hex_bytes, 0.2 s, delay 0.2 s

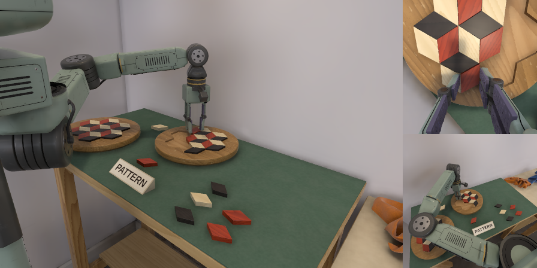R -11 360 939, 0 100 0, -94 0 -34, 35. Base. Camera 1270, 1 38 92, 100 -3 0

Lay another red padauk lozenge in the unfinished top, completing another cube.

800800800800800800991800800800
